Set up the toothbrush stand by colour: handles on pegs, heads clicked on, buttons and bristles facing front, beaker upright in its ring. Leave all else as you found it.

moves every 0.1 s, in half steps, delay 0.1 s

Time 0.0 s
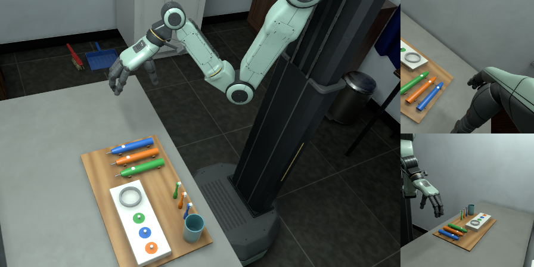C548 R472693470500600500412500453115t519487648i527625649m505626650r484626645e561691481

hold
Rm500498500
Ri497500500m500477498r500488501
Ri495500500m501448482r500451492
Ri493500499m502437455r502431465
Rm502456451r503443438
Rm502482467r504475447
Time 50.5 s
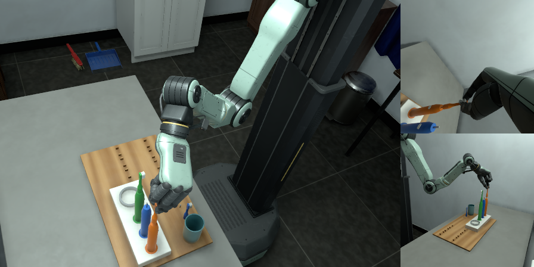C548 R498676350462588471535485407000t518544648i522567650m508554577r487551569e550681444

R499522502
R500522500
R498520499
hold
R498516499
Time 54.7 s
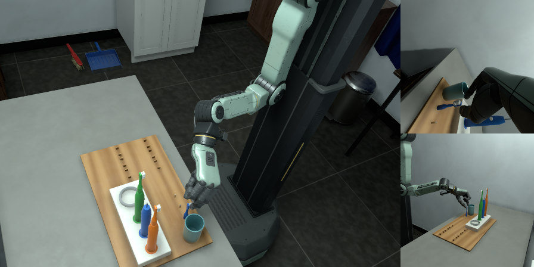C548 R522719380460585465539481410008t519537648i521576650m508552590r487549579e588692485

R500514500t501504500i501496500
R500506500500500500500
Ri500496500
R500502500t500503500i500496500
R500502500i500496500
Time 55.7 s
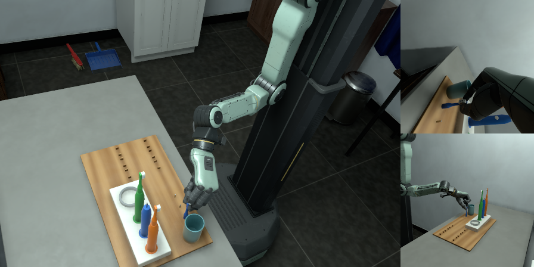C548 R522723380460585465539481410000t519541649i522568650m508552589r487549579e589692486

R500482500m500500496r500500497
R498462499i501493498m500500496r500500497
R495442497m500500496r500500497
R488422493502502501500m500500496r500501497
R481410488m500500496r500501497
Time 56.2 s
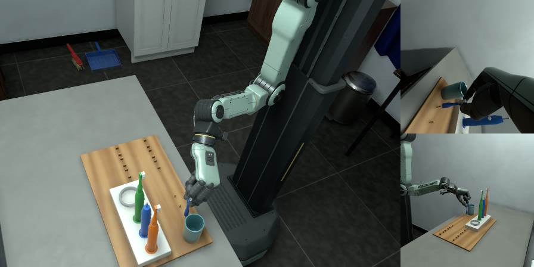C548 R522715380460585465539481410000t519542648i522568650m508552582r487549573e587692484

R474406481502502501500
R466406476m500501497r500501497
R459408472502502501500
R451412469502504501500
R444420465m500501499r500501499
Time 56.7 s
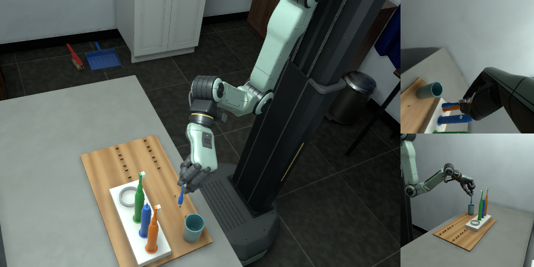C548 R514690374458585467537483409000t519542648i522568650m508553577r487550569e573692470

R441428463502502501500
R439440462
R441456463499502502500
R450476471499502502500
R465492480
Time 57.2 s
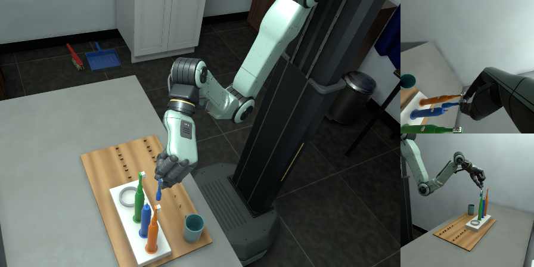C548 R498672364457585469535484408000t519542648i522568650m508554576r487551568e552685451

R480500490499502502500
R492502495
hold
hold
hold
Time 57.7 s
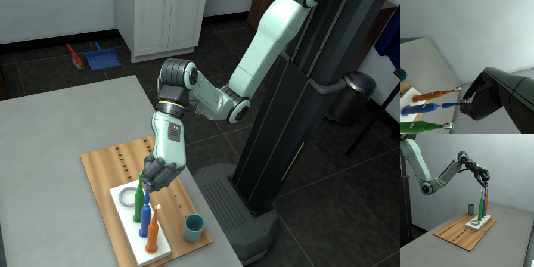C548 R492671361456584469534484407000t519542648i522568650m508554576r487551568e549683449

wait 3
R502502501
R501506503
R501508503
R500508500
R500510500
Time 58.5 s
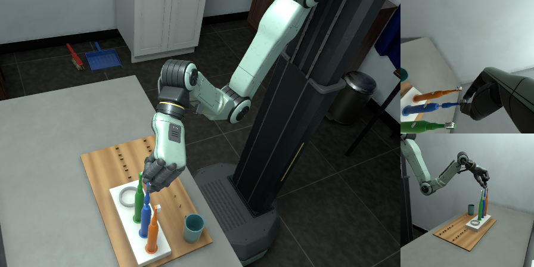C548 R492672362456584469535484407000t519542648i522568650m508554576r487551568e550684450

R500510500
R500506500
hold
Rt502507498
hold
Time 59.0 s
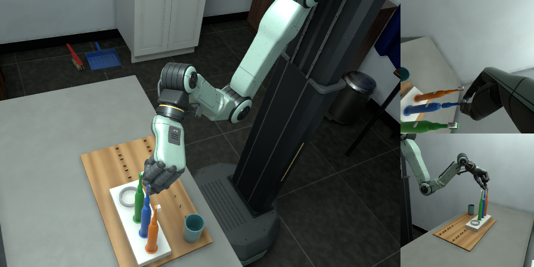C548 R492674362456584469535484407000t519542648i522568650m508554576r487551568e551684450

R500502500t502510497i501491497
R500506500t503518494i503483494m500500502r500500501
R501512498502500501500t504526490i505475489m500500501
R503518499t504526489i505474488
R502524501t504526489m500500499r500500499
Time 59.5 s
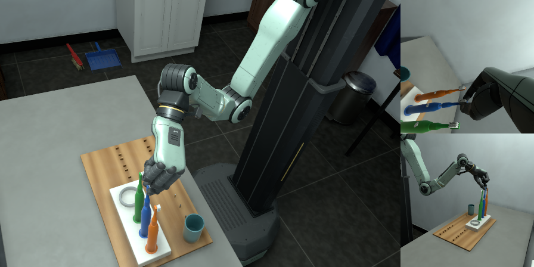C548 R493675361455584469535485407000t520543648i522567650m508554577r487551569e551684451

R500524500
R498522499m500500499
R498522499
R498518499
hold
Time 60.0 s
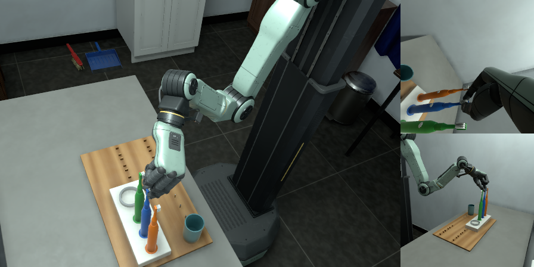C548 R493679361455584469535485407000t516545647i522566650m508554576r487551568e553685452

Rt510524491
R497512501
hold
Rt508518494i503481493
R498508499t503506498i501494498
R498502499t500499500i500500499
R498496499i500500499
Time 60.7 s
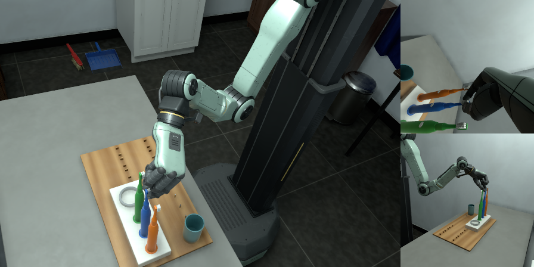C548 R493679362455584469535485407000t516545647i522567650m508554576r487551568e554686453

R498492499i500501500
R500492500t501500500
Rt501498500i500503500
Rt501494500i499506500m500499503r500499503
Rt503493500i499507500m500497505r500498507
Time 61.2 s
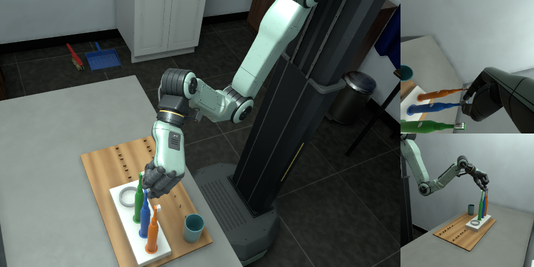C548 R493678361455584470535485407000t516543647i522569650m508554576r487551568e553685452

R498500499t503496501m500499509r500497508
Rm500501506r500499507
Rt501500501m500500504r500499505
R505498503t500495500i499504500m500500503r500500503
R517498506502500501500t501492500i499508500
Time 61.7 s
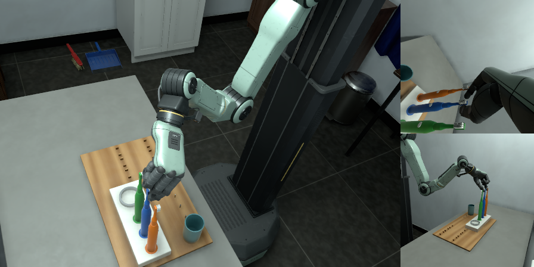C548 R493678361455584470535485407009t519537648i521576650m508552585r487548578e553685452

R536504511503498502500t501489500i499510500m499500503r500500501
R558516517505498503500t500489500i499511500
R574534518504498505500t500489500i499511500m500500502
R582552516506496506500t500489500i500511500
R580566512506494506500t500489500i500511500
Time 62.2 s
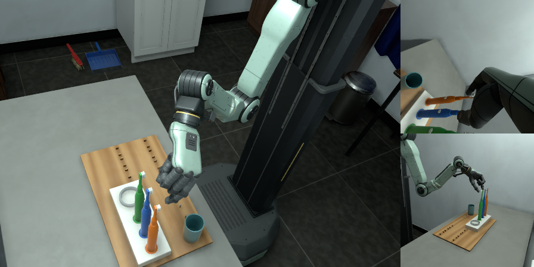C548 R504682365453584471536489407030t519522648i520591650m508552589r487548580e561688457

R573576508506496506500t500492500
R567582507507496504500
R562586503507494504500
R551584501504494505500
R538576500504496505500
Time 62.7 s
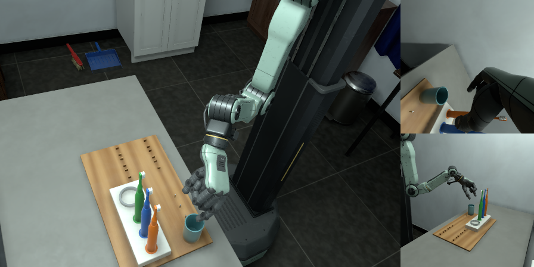C548 R524702367450583475540497409047t519511648i519602650m508552590r487548580e577693472

R524558499
R513536499502498501500
R503518499
hold
hold
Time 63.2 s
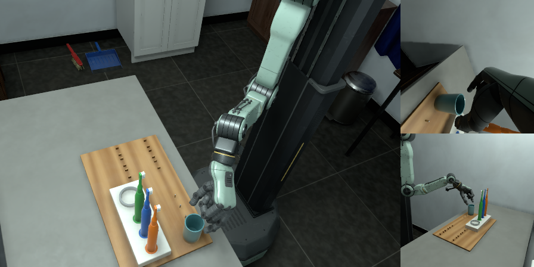C548 R530716367448582476542500409047t519511648i519602650m508552590r487548580e581693479

hold
R500500500
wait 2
R493510496
R488520493
R486530491
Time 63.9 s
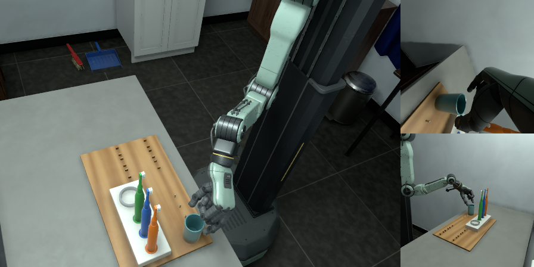C548 R529718366448582476543500410047t519511648i519602650m508552590r487548580e581693478

R490536494
R495530497
R498518499t500504500i500497500
R500508500t500507500i500494500
R500504500t500507500
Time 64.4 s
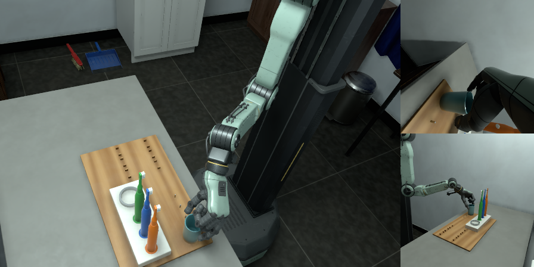C548 R527725365448582476543500409044t519513648i520600650m508552590r487548580e581693478

Rt500505500i500495500
R500502500t500504500i500495500
Rt500504500i500495500
Ri500501500
Rt500502500i500498500
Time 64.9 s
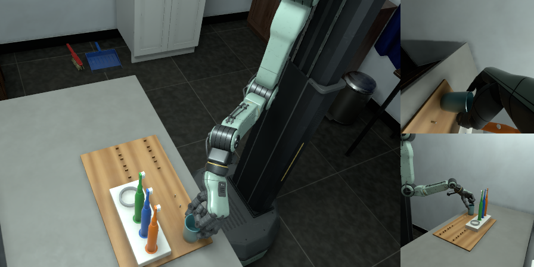C548 R527725365448582476543500410034t519519649i519593650m508552590r487548580e581693478

Rt501506499i501493499m500500497r500501497
R500498500t501510499i501488499m500499496r500500496
R499490502499500502500m500500496
R492478505t501511499i501488499m500500496r500500497
R479460515500500504500t501512499m500500496r500500497
R466446524498500506500m500500496r500500497
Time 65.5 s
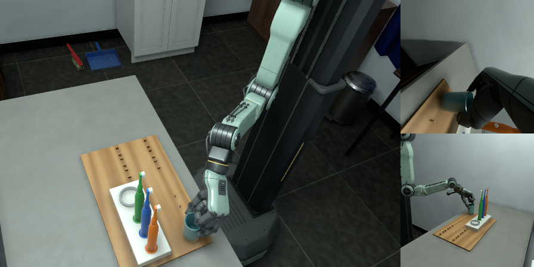C548 R526723366448582475543500410032t520520649i519591650m508552585r487548575e581693478

R447446535496500507500m500500496r500501497
R432454544496500510500t500512498m500500496r500501497
R421466550496500510500
R416476551497502508500m500501497r500501497
R413488552497502508500
